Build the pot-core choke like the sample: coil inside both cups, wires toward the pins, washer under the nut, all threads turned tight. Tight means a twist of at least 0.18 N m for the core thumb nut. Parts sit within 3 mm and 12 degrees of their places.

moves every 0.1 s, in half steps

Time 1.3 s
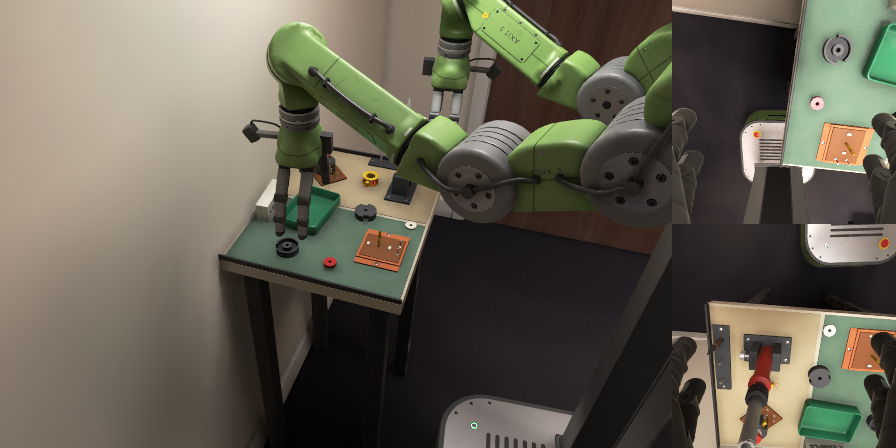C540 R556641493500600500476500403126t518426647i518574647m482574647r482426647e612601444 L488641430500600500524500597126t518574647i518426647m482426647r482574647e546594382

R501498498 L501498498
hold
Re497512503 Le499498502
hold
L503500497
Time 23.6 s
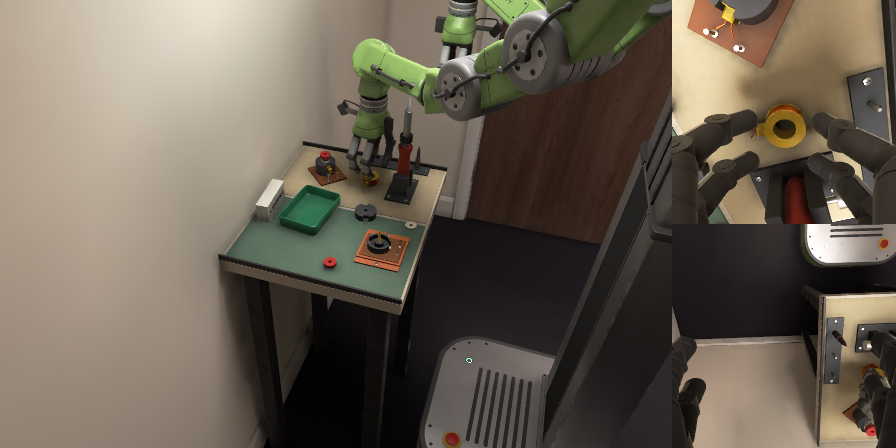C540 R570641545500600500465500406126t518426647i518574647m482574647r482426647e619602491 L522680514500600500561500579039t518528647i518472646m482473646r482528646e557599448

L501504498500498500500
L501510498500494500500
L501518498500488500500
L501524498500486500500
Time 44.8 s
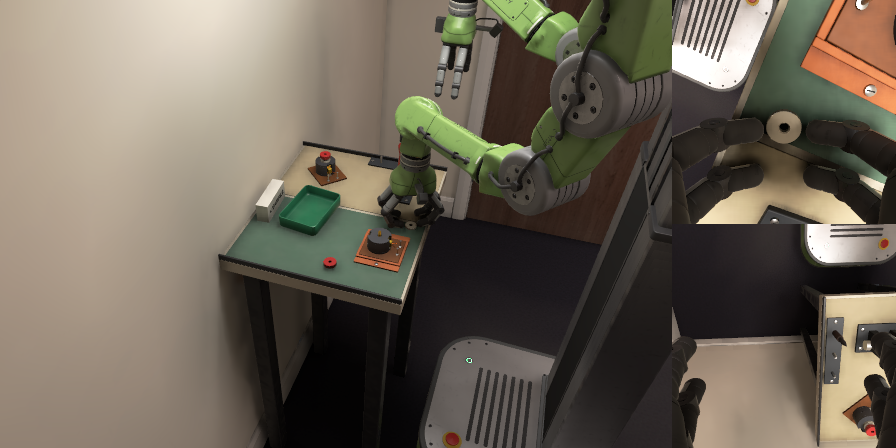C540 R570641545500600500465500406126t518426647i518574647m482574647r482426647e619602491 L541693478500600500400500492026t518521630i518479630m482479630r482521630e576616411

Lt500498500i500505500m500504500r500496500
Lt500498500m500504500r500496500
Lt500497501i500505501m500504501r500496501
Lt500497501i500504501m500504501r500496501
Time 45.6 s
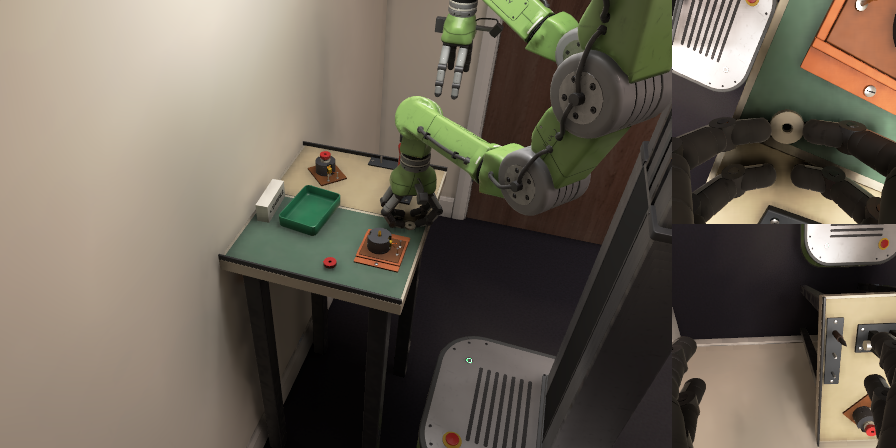C540 R570641545500600500465500406126t518426647i518574647m482574647r482426647e619602491 L541693478500600499400500492020t518520630i518484631m482487630r482513630e576616411

Lm500505500r500495500
Lm500505500r500495500
Lm500505500r500495500
Lt500497500i500501500m500501500r500499500
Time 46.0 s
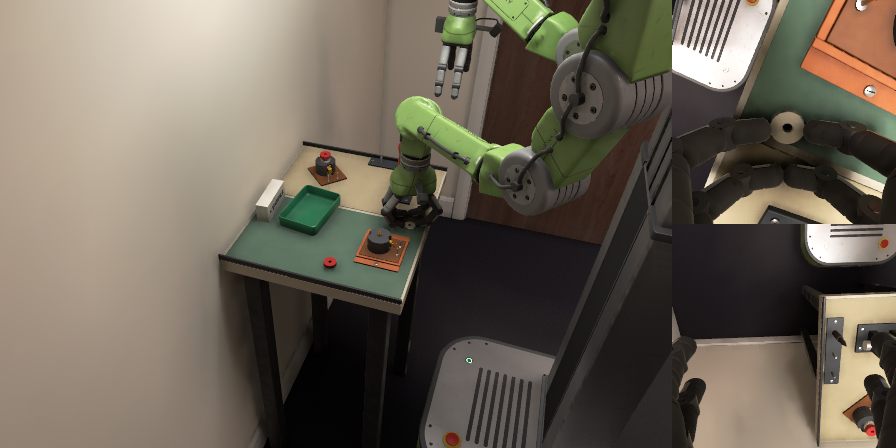C540 R570641545500600500465500406126t518426647i518574647m482574647r482426647e619602491 L541693478500600500400500492020t518520630i518484631m482493630r482507630e576616411

Lt500494499i500505498m500503498r500497498
Lt500494498i500507497m500505497r500495497
Lt500495498
L501496498t500496499
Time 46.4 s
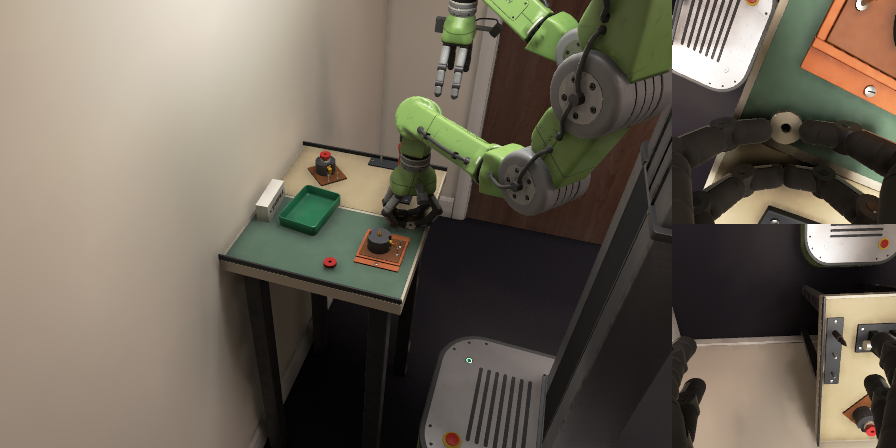C540 R570641545500600500465500406126t518426647i518574647m482574647r482426647e619602491 L541693478500600500400500492017t518517630i518484630m482494630r482506630e576616411

L501488498
L498476496502498501500i500506498
L491464492502494501500
L480458480500486500500
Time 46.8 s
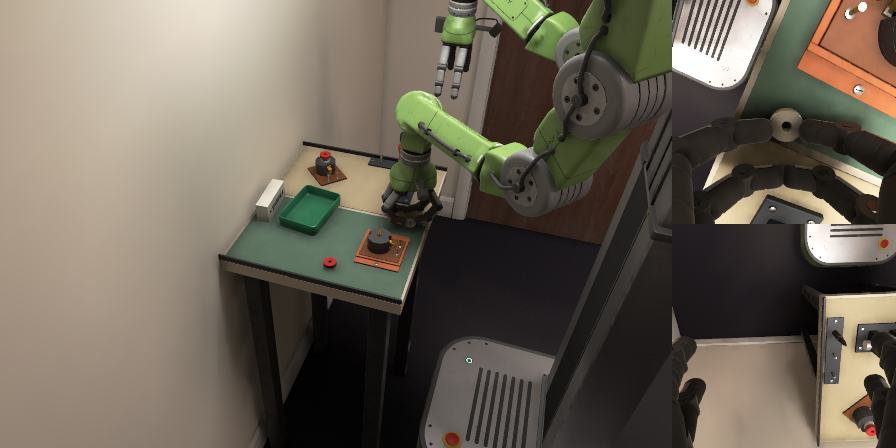C540 R570641546500600500465500406126t518426647i518574647m482574647r482426647e619602491 L540688477500600500400500491016t518517631i518485630m482494630r482506630e577616410

L467456466500478500500
L453454455500470500500
L446454445500464500500
L444458443498462499500
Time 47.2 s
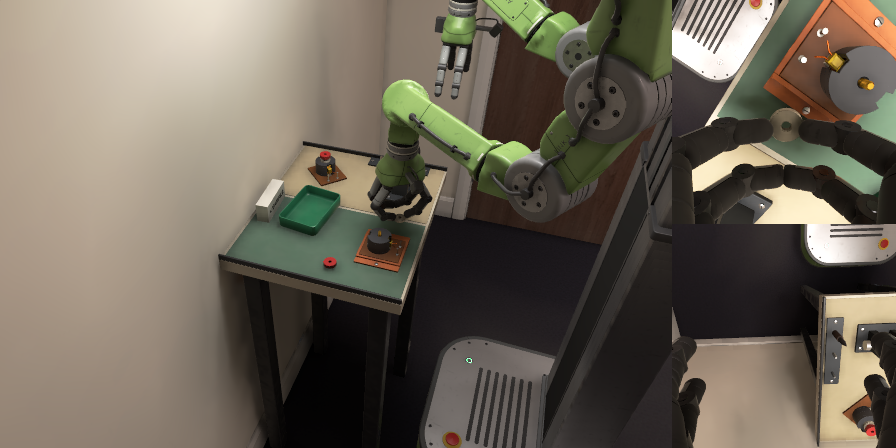C540 R570641545500600500465500406126t518426647i518574647m482574647r482426647e619602491 L531679469500600501404500471016t518517631i518485631m482494630r482506630e577615407

L447466446498466499500
L455484456499476502500
L467500466499484502500
L483510482
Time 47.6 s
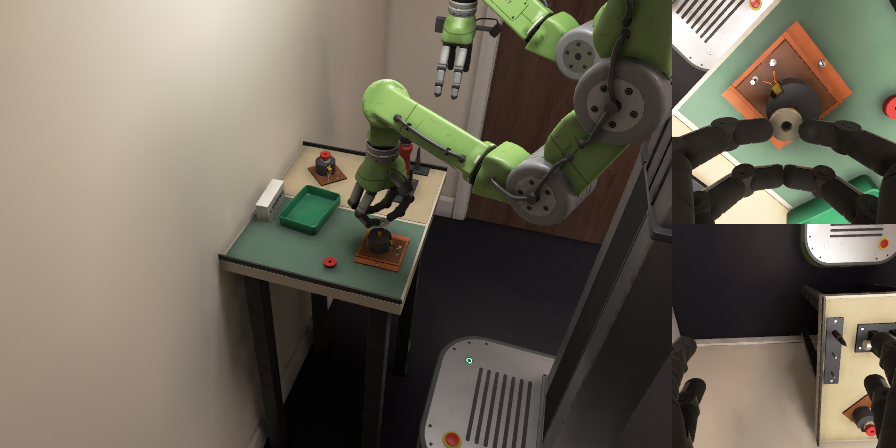C540 R570641545500600500465500406126t518426647i518574647m482574647r482426647e619602491 L522675460500600501411501454016t518517631i518485631m482494630r482506630e577615406

L494512494499496502500
L501510498
hold
hold
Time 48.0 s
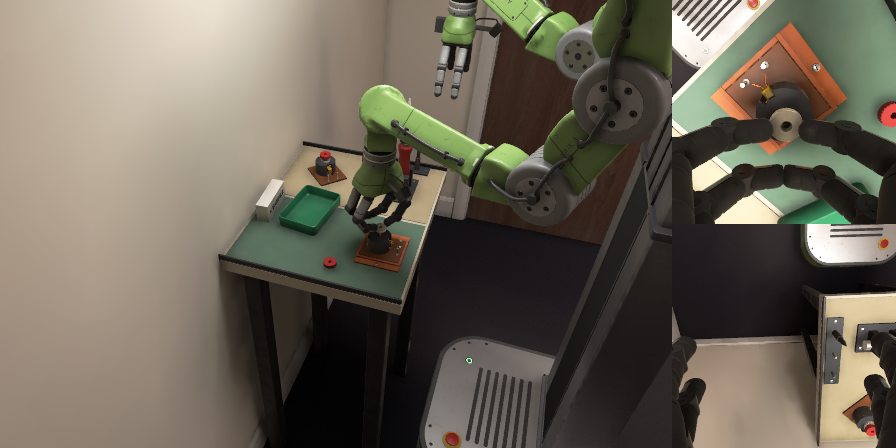C540 R570641545500600500465500406126t518426647i518574647m482574647r482426647e619602491 L521677459500600500412500452016t518517631i518485631m482494630r482506630e577615406

hold
L500502500
L501504503
L499510504
L501514503
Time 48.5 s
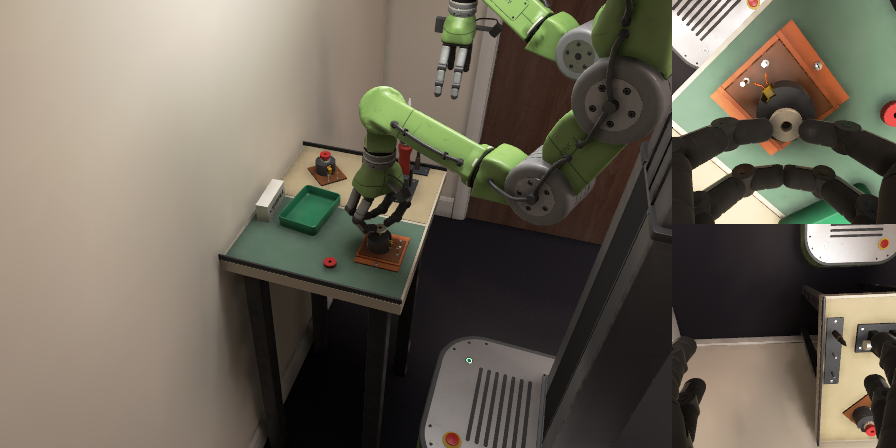C540 R570641545500600500465500406126t518426647i518574647m482574647r482426647e619602491 L521678460500600500412500452016t518517631i518485631m482494630r482506630e577615406

L500516500
L501514498
L501510498
L501506498
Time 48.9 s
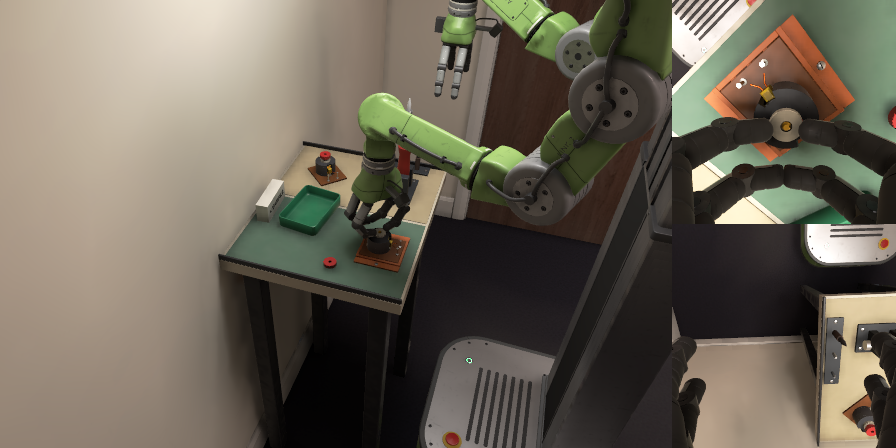C540 R570641545500600500465500406126t518426647i518574647m482574647r482426647e619602491 L521681460500600500412500452016t518517631i518485631m482494630r482506630e576616406

L501504498
hold
hold
hold
Lt500498499i500503499m500502499r500498499
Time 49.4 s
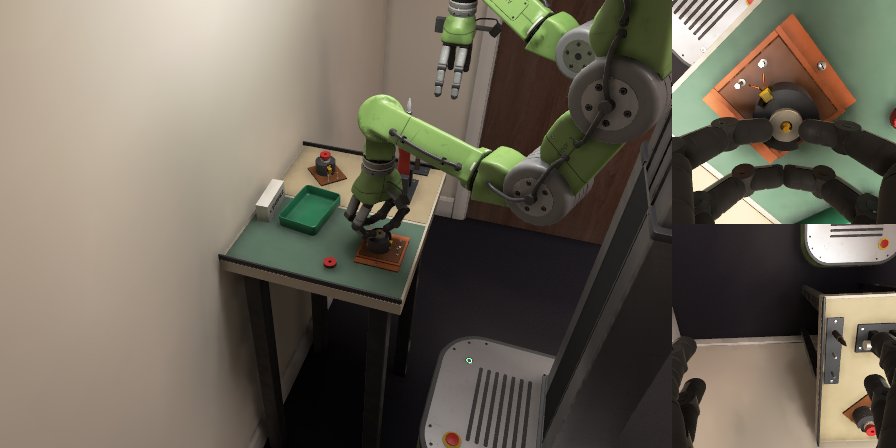C540 R570641545500600500465500406126t518426647i518574647m482574647r482426647e619602491 L521682460500600500412500452016t518517631i518485631m482494630r482506630e576616406

Lt500500499i500501500m500501500r500499500
Lt500501500i500499500m500499500r500501500
Lt500502500i500498500m500498500r500502500
Lt500503501i500497500m500497500r500503500
Lt500504500i500495500m500494500r500506500
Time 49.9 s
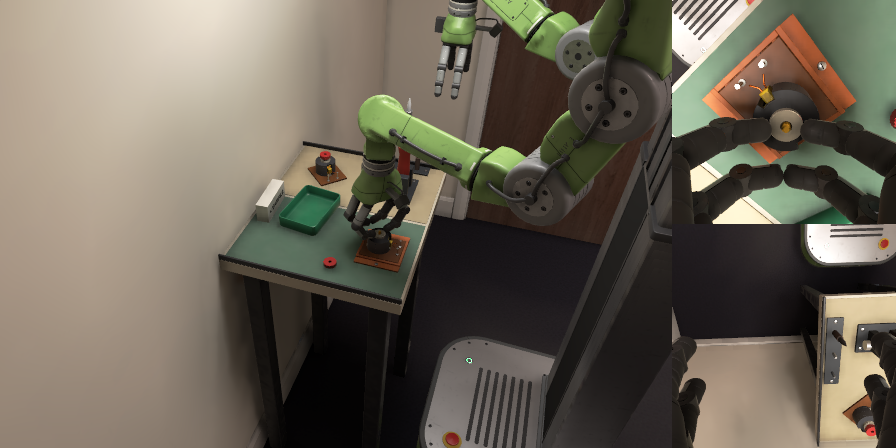C540 R570641545500600500465500406126t518426647i518574647m482574647r482426647e619602491 L521682460500600500412500452019t518519631i518483631m482492630r482508630e576616406

Lt500508501i500491500m500486500r500514500
Lt500505500i500493500m500487500r500513500
Lt500501500i500497500
hold
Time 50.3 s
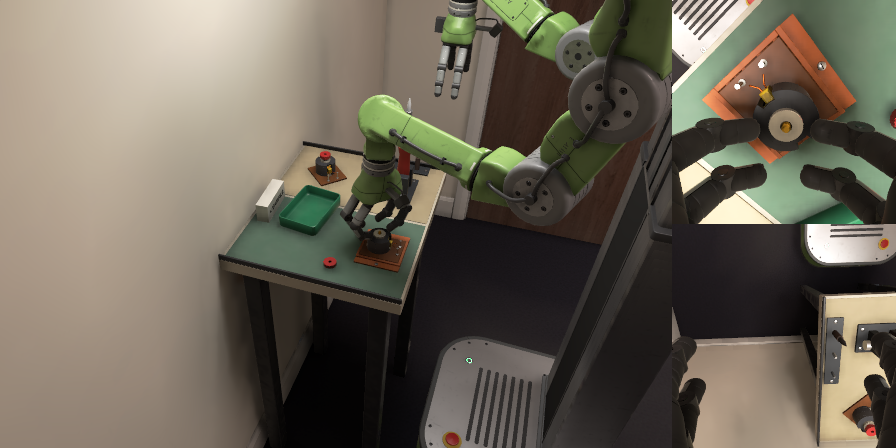C540 R570641545500600500465500406126t518426647i518574647m482574647r482426647e619602491 L521682460500600500412500452032t518525631i518476631m482479630r482521630e576616406

hold
hold
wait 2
R494502494500492500500t500505500i500495500m500495500r500505500 L501490498
R483504489500480500500t500511500i500489500m500489500r500511500e502492501 L499480497e499500502
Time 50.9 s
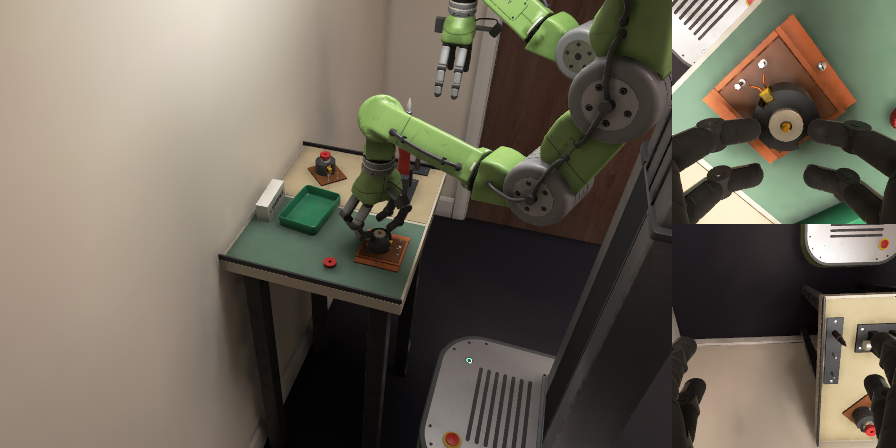C540 R569641545500600500466500406126t518427647i518573647m482573647r482427647e619602491 L521682460500600500412500452030t518523631i518476631m482478630r482523630e576616406

R468508479500462500500t500512500i500489500m500489500r500511500 L494468487500496500500e501502498
R455512470500442500500t500510499i500489499m500489499r500511499 L486462471501490498500e501500496
R442516464502422501500t500507500i500489500m500489500r500511500 L469464446500482500500e503500492
R436516460501406503500t500505500i500489500m500489500r500511500 L454470424500474500500
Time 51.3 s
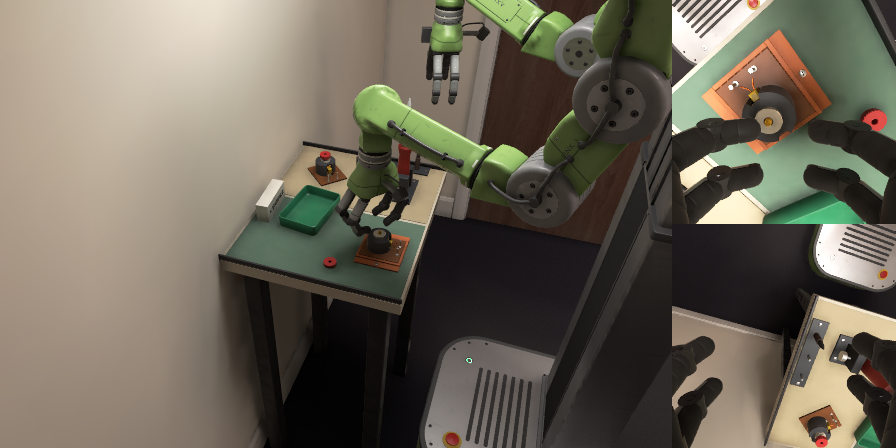C540 R560644540501600500504500400101t518441646i518558647m482558647r482442647e617601493 L518675454500600500415500447030t518523631i518476631m482478630r482523630e577616405

R436518460499394502500t500505500i500488500m500488500r500512500 L446478409498466499500
R437516461500390500500t500506500i500489500m500489500r500511500 L443482402498462499500
R439516462499390502500t500507500i500489500m500489500r500511500 L442484399497458501500
R442516461499390502500t500508500i500488500m500488500r500512500 L442486399499456502500
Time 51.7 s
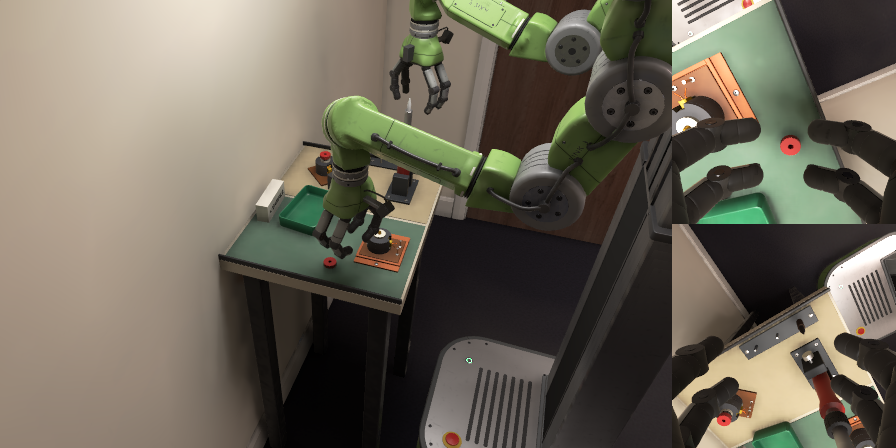C540 R547648532501600500572499431080t518448647i518544647m482544647r482456647e613600496 L506671435501600501432501427030t518523631i518476631m482478630r482523630e576615404

R444516465499390502500t500509500i500488500m500488500r500512500 L441486398499456502500
R446514466499390502500t500509500i500488500m500488500r500512500 L443488402497458501500
R447514465499390502500t500509500i500488500m500488500r500512500 L446488409497464501500
R448514463499390502500t500510500i500495500m500495500r500505500 L452490420497470501500
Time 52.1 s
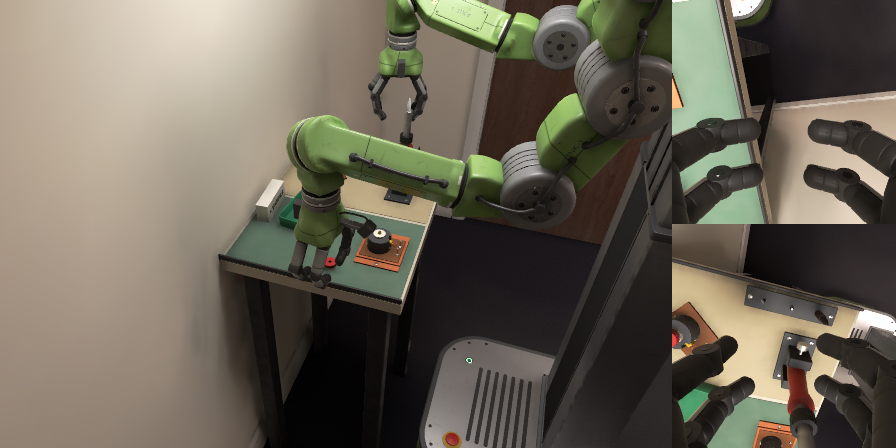C540 R535651525501600500600499502056t518459647i518531647m482531647r482469647e606599498 L494668415500600501456501410030t518523631i518477631m482478630r482523630e570615404

R447516460501388503500t500512500i500495500m500495500r500505500 L462490434499478502500
R448516458499388502500t500512500 L471492447499484502500
R452518453499390502500t500503499i500491498m500491498r500509498 L481494463
R452518449499390502500t500512496i500479493m500479493r500521493 L489496481498496499500
